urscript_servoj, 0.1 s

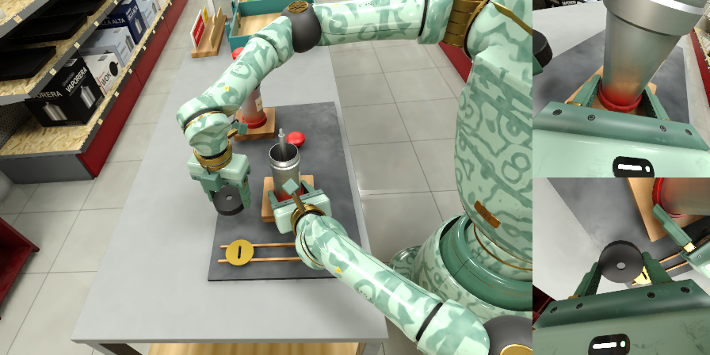R joints 103 31 -99 70 -117 98 -45, 625 -222 847, 0 0 -100, -80 59 0, 71. L joints 68 2 -81 69 119 -33 127, 491 -221 806, -2 -93 -36, -100 2 0, 70. Torso joints 226. Base. Camera 622 243 1383, -12 -67 -73, -94 31 -12
servoj([1.7901, 0.5388, -1.7221, 1.2178, -2.0456, 1.7067, -0.7784]) # right
rq_move(91) # right
servoj([1.1916, 0.0360, -1.4212, 1.2119, 2.0697, -0.5719, 2.2166]) # left
rq_move(93) # left
set_torso([0.226])
set_base([0.000, 0.000, 0.0000])

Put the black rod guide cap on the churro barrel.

servoj([1.8421, 0.5408, -1.7430, 1.2222, -2.0195, 1.7404, -0.9548]) # right
rq_move(118) # right
servoj([1.1939, 0.0339, -1.4258, 1.2060, 2.0720, -0.5756, 2.2256]) # left
rq_move(118) # left
